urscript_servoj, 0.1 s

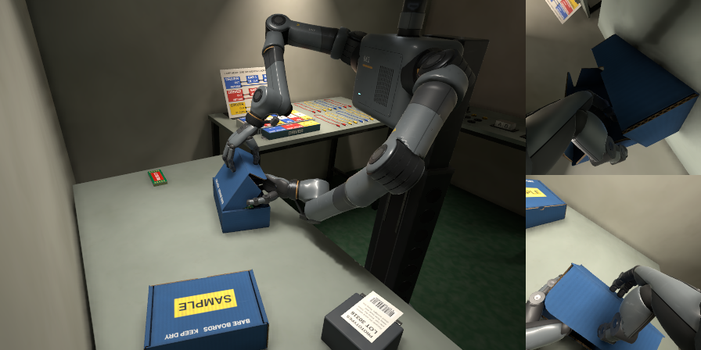R joints 94 52 -114 119 49 -55 103, 526 -53 185, -15 -2 -99, 99 4 -15, 61, tips 17 9 123, 27 86 125, 6 86 124, -16 82 121. L joints 47 41 -104 90 -66 -63 57, 532 31 112, 98 18 -12, -19 98 -8, 44, tips 17 -14 124, 26 -74 125, 6 -75 125, -16 -86 120. Torso joints 742. Base. Camera 702 889 644, -22 -86 -46, -97 23 3
servoj([1.6399, 0.9094, -1.9811, 2.0799, 0.8563, -0.9516, 1.7908]) # right
rq_move(94) # right
set_thumb([0.017, 0.009, 0.123]) # right
set_index([0.027, 0.086, 0.125]) # right
set_middle([0.006, 0.086, 0.124]) # right
set_ring([-0.016, 0.082, 0.121]) # right
servoj([0.8231, 0.7238, -1.8208, 1.5706, -1.1460, -1.0952, 0.9964]) # left
rq_move(138) # left
set_thumb([0.017, -0.014, 0.124]) # left
set_index([0.026, -0.074, 0.125]) # left
set_middle([0.006, -0.075, 0.125]) # left
set_ring([-0.016, -0.086, 0.120]) # left
set_torso([0.742])
set_base([0.000, 0.000, 0.0000])

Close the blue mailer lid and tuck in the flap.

servoj([1.6374, 0.9081, -1.9836, 2.0808, 0.8560, -0.9501, 1.7897]) # right
rq_move(134) # right
set_thumb([0.018, 0.014, 0.123]) # right
set_index([0.027, 0.083, 0.125]) # right
set_middle([0.006, 0.085, 0.125]) # right
set_ring([-0.016, 0.081, 0.121]) # right
servoj([0.8247, 0.7551, -1.8596, 1.6424, -1.1525, -1.1308, 0.9589]) # left
rq_move(147) # left
set_thumb([0.017, -0.018, 0.124]) # left
set_ring([-0.016, -0.083, 0.121]) # left
set_base([0.000, 0.000, 0.0002])
